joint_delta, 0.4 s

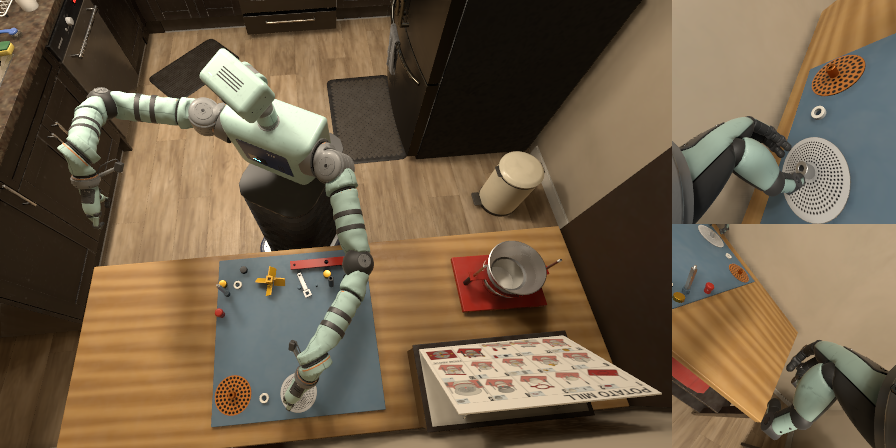R joints 87 88 -49 108 119 -92 45, 509 -294 286, 3 -14 -99, 91 42 -3, 28, tips 13 12 90, 13 67 92, 5 36 62. L joints 66 54 -37 52 89 -68 15, 689 402 63, 0 -1 -100, -99 12 0, 33, tips 12 -17 104, 18 -62 106, 4 -62 105. Torso joints 227. Base. Camera 634 519 1207, -38 -19 -90, -43 90 -1

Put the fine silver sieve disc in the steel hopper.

R500500500500500500500501t500500500i500500500m500500500 L499498498498493503501501t500500500i500500500m500500500 B500500500
